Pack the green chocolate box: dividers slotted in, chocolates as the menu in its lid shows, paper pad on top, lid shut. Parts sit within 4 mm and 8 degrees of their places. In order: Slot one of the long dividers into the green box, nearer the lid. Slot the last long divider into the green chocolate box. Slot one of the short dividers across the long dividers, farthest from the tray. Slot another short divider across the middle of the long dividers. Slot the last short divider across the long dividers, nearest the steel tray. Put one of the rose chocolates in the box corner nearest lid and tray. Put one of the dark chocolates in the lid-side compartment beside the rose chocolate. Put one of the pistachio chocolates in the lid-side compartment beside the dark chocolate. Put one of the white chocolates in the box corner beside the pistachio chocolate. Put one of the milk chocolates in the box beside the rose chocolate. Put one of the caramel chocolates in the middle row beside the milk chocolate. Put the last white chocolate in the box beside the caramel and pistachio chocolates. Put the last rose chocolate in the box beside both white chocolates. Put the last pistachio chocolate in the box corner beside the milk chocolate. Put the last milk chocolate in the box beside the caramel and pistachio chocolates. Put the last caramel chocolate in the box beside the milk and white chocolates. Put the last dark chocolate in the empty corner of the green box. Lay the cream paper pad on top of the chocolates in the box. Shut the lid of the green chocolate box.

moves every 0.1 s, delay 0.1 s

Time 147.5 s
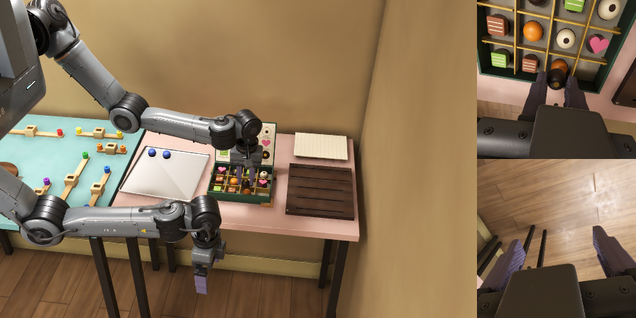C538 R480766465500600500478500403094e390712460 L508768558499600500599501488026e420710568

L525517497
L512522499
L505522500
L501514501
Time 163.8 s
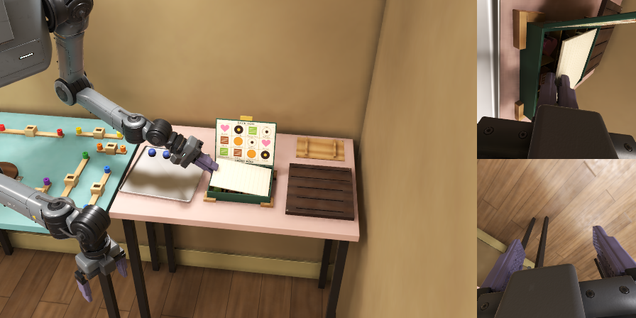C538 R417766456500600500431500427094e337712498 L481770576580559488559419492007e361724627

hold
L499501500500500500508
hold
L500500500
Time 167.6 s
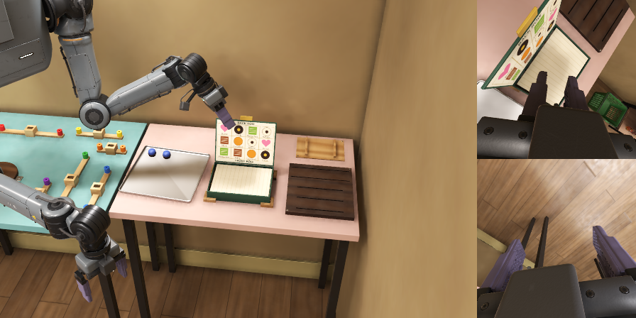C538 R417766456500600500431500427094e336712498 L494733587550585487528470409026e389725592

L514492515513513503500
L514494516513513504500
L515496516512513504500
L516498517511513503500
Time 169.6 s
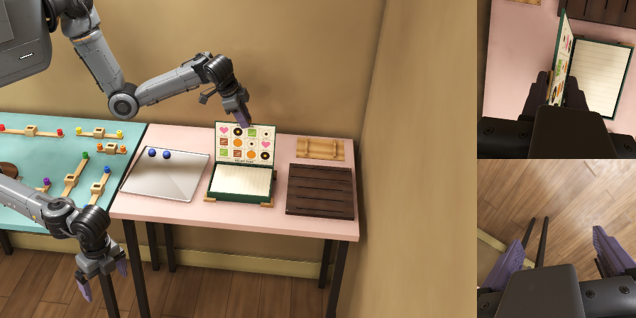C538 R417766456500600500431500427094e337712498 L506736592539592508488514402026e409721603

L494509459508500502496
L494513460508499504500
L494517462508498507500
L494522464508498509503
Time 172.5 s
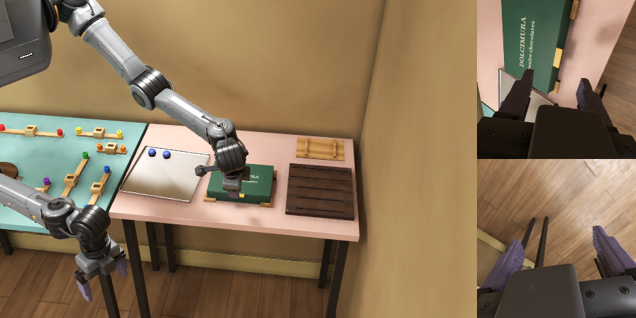C538 R417766456500600500431500427094e337712498 L498754539506587550490550414060e436695577

hold
hold
hold
L500500500
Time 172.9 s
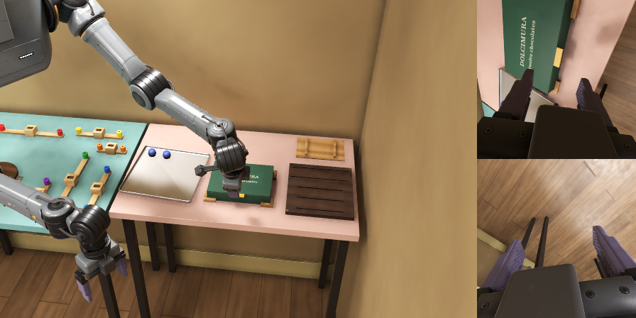C538 R417766456500600500431500427094e337712498 L498754539506586550490550414060e436695577

hold
hold
hold
hold
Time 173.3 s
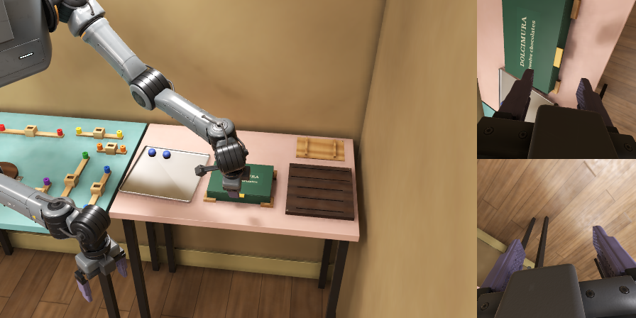C538 R417766456500600500431500427094e337712498 L498754539506586550490550414060e436695577

done
